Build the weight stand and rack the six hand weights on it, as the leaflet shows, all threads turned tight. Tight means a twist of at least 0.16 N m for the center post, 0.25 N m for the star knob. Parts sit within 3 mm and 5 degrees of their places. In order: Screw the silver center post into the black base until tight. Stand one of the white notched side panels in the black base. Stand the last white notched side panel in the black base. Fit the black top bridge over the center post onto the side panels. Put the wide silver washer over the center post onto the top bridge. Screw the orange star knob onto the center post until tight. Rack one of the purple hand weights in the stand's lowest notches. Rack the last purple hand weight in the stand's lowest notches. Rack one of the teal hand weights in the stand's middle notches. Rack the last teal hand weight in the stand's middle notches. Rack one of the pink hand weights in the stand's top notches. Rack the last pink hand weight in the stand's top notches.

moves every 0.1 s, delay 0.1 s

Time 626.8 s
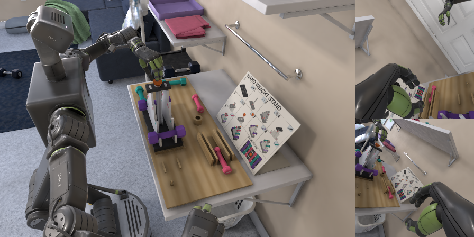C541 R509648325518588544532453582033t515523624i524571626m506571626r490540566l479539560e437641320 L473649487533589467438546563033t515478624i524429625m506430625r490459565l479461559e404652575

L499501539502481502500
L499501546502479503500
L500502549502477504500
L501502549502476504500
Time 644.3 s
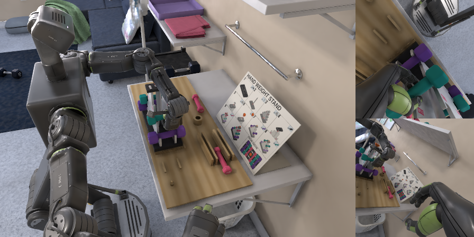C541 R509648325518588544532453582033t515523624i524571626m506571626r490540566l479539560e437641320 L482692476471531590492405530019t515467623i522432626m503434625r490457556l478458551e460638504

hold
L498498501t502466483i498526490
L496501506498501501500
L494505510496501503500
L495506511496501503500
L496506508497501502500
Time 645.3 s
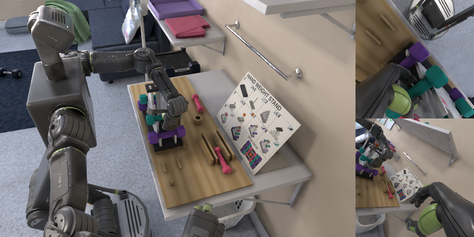C541 R509648325518588544532453582033t515523624i524571626m506571626r490540566l479539560e437641320 L480697481472535589496407536019t514467623i521432626m502433625r490457556l478458551e459642510

L498503502500500500500t500491497i500507498m502506498e500509499
L499501501t500501500i500499500m499499500e500505498
Lt500502499i499496500m497496500e500501497
Lt500501499i499495500m499496500
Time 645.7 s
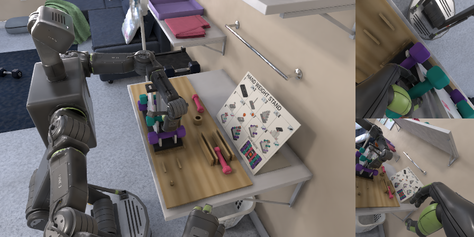C541 R509648325518588544532453582033t515523624i524571626m506571626r490540566l479539560e437642320 L480699481471535589496407535022t515470623i522433625m504434625r490457556l478458551e459644510

Lm499497500
Li500499500m500499500
Li500502500m500502500
L498499501t499499500m500503500
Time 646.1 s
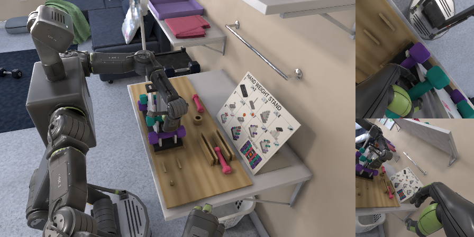C541 R509648325518588544532453582033t515523624i524571626m506571626r490540566l479539560e437641320 L480700481471535589496407535028t515472623i521428625m502429625r490457556l478458551e459644510

L500497495i500502500
L504492484
L509488477498498500500t500500501i500499500m500499500
L514486478496495500500t500504500i501499500m501499500r500501502l500501501
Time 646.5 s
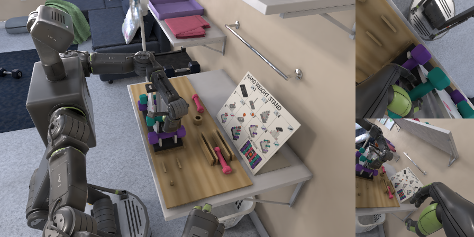C541 R509648325518588544532453582033t515523624i524571626m506571626r490540566l479539560e437641320 L481698478471535589496407535025t514472623i521430625m502432625r490457556l478458551e460644507

L519484486493490498500t501505501m502498500r500501504l500501504
L526482496488485496500i502500500m503499500l500501503
L530482504485481494500m503499500r500501506l501501505
L531483508485479492500
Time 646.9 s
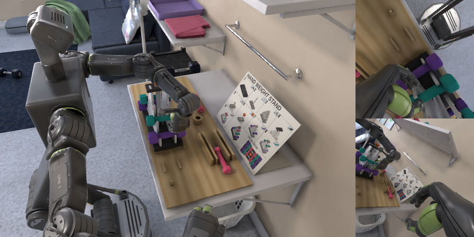C541 R509648325518588544532453582033t515523624i524571626m506571626r490540566l479539560e437641320 L490692470460546579488411545031t515476624i522429625m504430625r490458559l478459554e460641500

L530484511486479491500i501500500r500499503l500500503
L528486513486479490500r500500502l500500502
L526490517487479488500r500500502
L524493521489479487500r500501502e495495530
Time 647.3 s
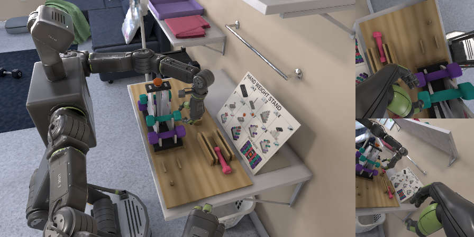C541 R509648325518588544532453582033t515523624i524571626m506571626r490540566l479539560e437641320 L503686473446567551461426555032t515476624i524430625m506430625r490458564l478460558e460638506

L522496526491479486500l501500501
L520500532492479486500r500501501
L517505538493479485500
L514511544494480485500l500501501
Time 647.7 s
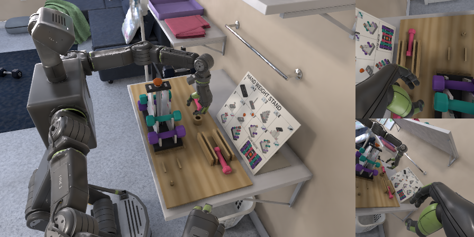C541 R509648325518588544532453582033t515523624i524571626m506571626r490540566l479539560e437642320 L514686483450583522430445546032t515476624i524430625m506430625r490459566l479460559e457638522

L510515547496481486500
L506517547497484488500
L503519547498486489500e478510535
L502520547500486489500
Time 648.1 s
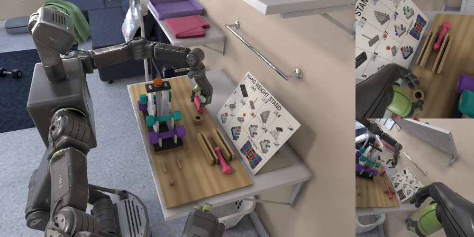C541 R509648325518588544532453582033t515523624i524571626m506571626r490540566l479539560e437642320 L520693503465593504410465526032t515476624i524430625m506430625r490460566l478461560e448643542

L502520547500486489500
L502521547500486490500
L502520547501486490500
L502520546502487490500
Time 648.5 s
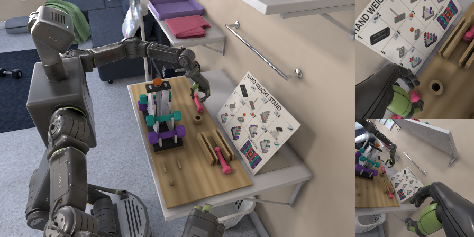C541 R509648325518588544532453582033t515523624i524571626m506571626r490540566l479539560e437642320 L522702523480598497402480506032t515476624i524430625m506430625r490460566l478461560e437648555

L502519543502487491500
L502517539503488492500e488505509
L502513532503491493500
L501510524502493494500
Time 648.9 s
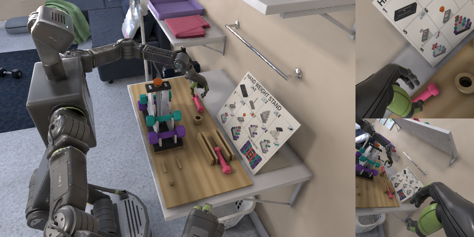C541 R509648325518588544532453582033t515523624i524571626m506571626r490540566l479539560e437641320 L524711542494600498401494486032t515476624i524430625m506430625r490460566l478461560e430653561

L500507515501495496500
L499502507
hold
hold
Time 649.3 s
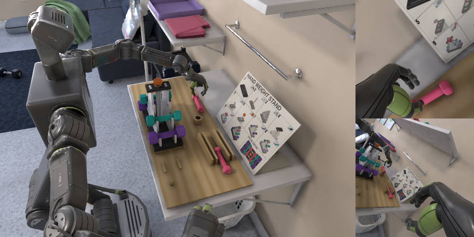C541 R509648325518588544532453582033t515523624i524571626m506571626r490540566l479539560e437641320 L525714550500600500402500478032t515476624i524430625m506430625r490460566l478461560e427654563

hold
hold
L499513500
L499527499
L499531499
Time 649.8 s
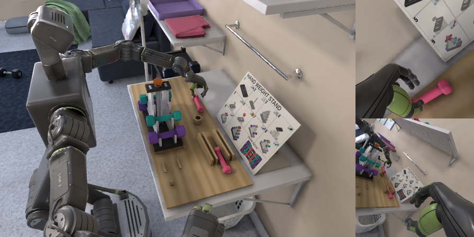C541 R509648325518588544532453582033t515523624i524571626m506571626r490540566l479539560e437641320 L525719549500600500402500478032t515476624i524430625m506430625r490460566l478461560e428656562

L499526500500500500500t500495500i500506500m500505500
L499520500t500497500i500502500m500501500
L499514501t501483496i499508498m500508498r500500498l501499498
L498507500t500497500i500505500m500504500r500499500l501500500
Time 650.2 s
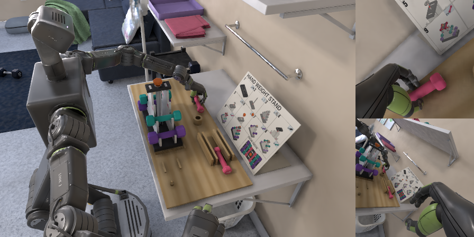C541 R509648325518588544532453582033t515523624i524571626m506571626r490540566l479539560e437641320 L525730549500600500402500478025t515473624i524433625m506433625r490460566l478461560e429661560

Lt500504501i500503501r500500501
L499500501t501494499i500503499m500503499r500499500l500501500
Lt503475491i498510496m500510495r500500497l500500498
L499498501t505461481i497517492m499517491
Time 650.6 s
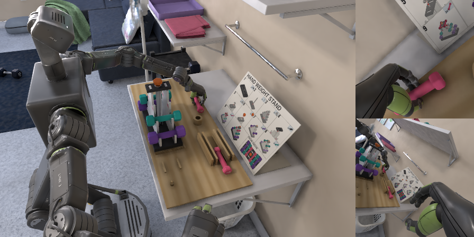C541 R509648325518588544532453582033t515523624i524571626m506571626r490540566l479539560e437641320 L525731549500600500402500478021t515472624i524436626m506436625r490460566l479461560e429662559

L499485500t505462481i497518493r500500497l501499497
L498471501500499501500t505462481i498520492m499519491r500500497
L492464500499494503500i498521492l501499498e499480507
L484465500498489506500t504463481r500500497l500500498
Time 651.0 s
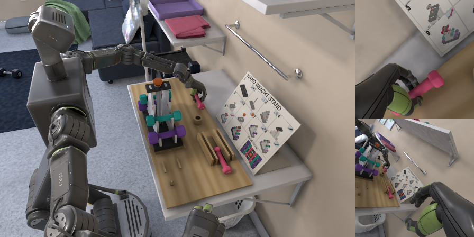C541 R510648325518588544532453582033t515523624i524571626m506571626r490540566l479539560e437641320 L525724549498600500403498476016t516468623i523436625m504437624r490459562l479460556e428660561

L478468500496484509500l500500498
L474470501495481511500
L473471501494480512500r500499497l500499498
L473471501493480511500
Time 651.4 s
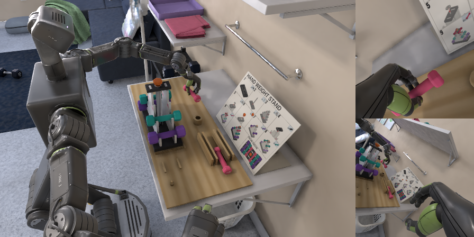C541 R509648325518588544532453582033t515523624i524571626m506571626r490540566l479539560e437641320 L514711549485599492413483454016t516468623i522436625m504437624r490460559l479460554e426652564

L472472501492480511500
L472472501492480511500t503463481r500499498l500499498
L472471502491480510500e494487505
L471472502490480509500e490488507
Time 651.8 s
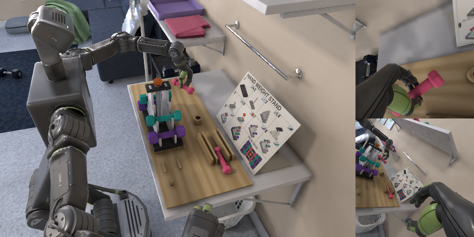C541 R509648325518588544532453582033t515523624i524571626m506571626r490540566l479539560e437641320 L502699548475593474435464433016t515468623i522436625m504437624r490458557l478459551e424647566

L471472501489480508500e488488508
L471474500489480507500
L472474498489480506500
L472476496488480506500
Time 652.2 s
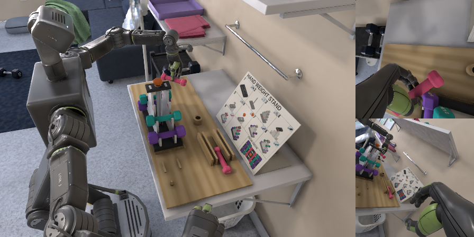C541 R509648325518588544532453582033t515523624i524571626m506571626r490540566l479539560e437641320 L490688547477585453462447424016t515468623i522436625m504437624r490458556l478459551e418642570

L473478493487480505500
L474480490487480504500
L474483487487480503500
L475485483487480502500
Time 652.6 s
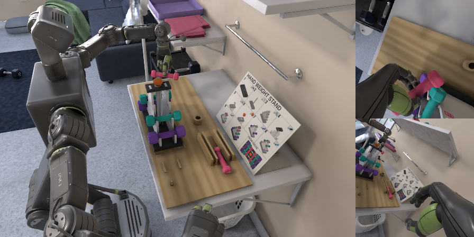C541 R509648325518588544532453582033t515523624i524571626m506571626r490540566l479539560e437641320 L479679542490573432488432428016t515468623i522436625m504437624r490458556l478459551e409641574

L477488477486481501500
L480492471487481500500t502463482r499499500
L485497468489483499500
L488501467490486498500
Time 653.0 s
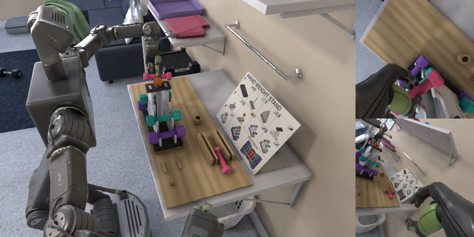C541 R509648325518588544532453582033t515523624i524571626m506571626r490540566l479539560e437641320 L472675532509561421506420440016t515467623i522436625m504436624r490458556l478459551e398643578

L492503471492489498500
L495502478494492499500e495499501
L497501488496496499500
L498499497
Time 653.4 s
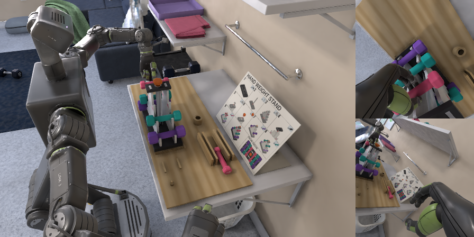C541 R509648325518588544532453582033t515523624i524571626m506571626r490540566l479539560e437641320 L469676518525550417515414452016t514467623i522436625m504436624r490457556l478459551e393644578

L498498501500500500500
hold
hold
L502503495502500499500
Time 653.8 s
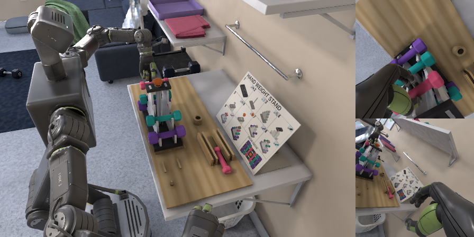C541 R509648325518588544532453582033t515523624i524571626m506571626r490540566l479539560e437641320 L469676518526550417515413452016t514467623i522436625m504436624r490457556l478459551e393643579

L504507489503500499500
L503508489503500499500
L501508492503500499500
L499508496
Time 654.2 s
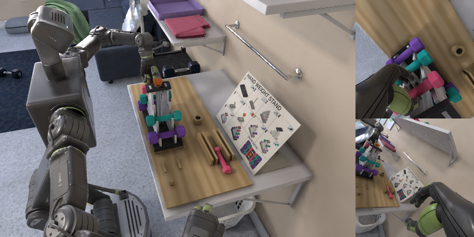C541 R509648325518588544532453582033t515523624i524571626m506571626r490540566l479539560e437641320 L471679515526553419514415449016t514467623i522436625m504436624r490457556l478459551e396644578

L499508499
L499506501m501521490
L499505500t501472488i499516495m501516493
L499503500t500490497i500506499m500506498
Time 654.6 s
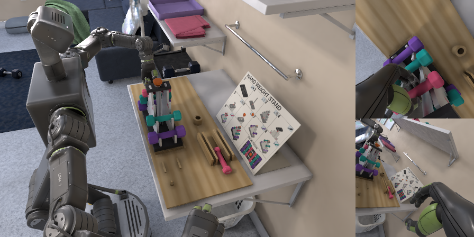C541 R509648325518588544532453582033t515523624i524571626m506571626r490540566l479539560e437641320 L471683513526554420513416448016t514467623i522436625m505436625r490457556l478459551e397645578

L498502501t500501500i500499500m499499500
Lt500502500i500496500m499496500
hold
hold
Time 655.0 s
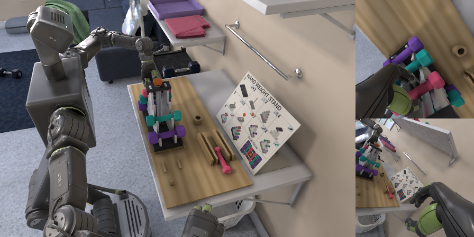C541 R509648325518588544532453582033t515523624i524571626m506571626r490540566l479539560e437641320 L471684513527553420513416448021t514471624i522435625m504435624r490457556l478459551e397646578

Li500502500m500501500
Lt499499499m500502500
R500501505499502500500i499499500 L497497505t499498499
R504507516497506501500 L494491514
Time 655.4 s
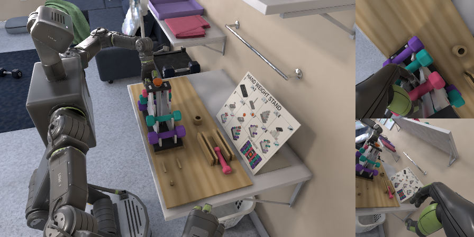C541 R509648325518588543532453582033t515523624i524571626m506571626r490540566l479539560e437641320 L471684513526554420513416448023t514472624i522434625m504434624r490457556l478459551e397646578

R507513528495510502500 L492485522501502500500
R509518538494513503500 L492482524504507500500t500499500
R511520543494515504500 L495483519507513501500t501503500i501499500m501499500r500502503l500501501
R514523545493516504500 L498485513510519501500t501503501m502499501r500502507l500502505
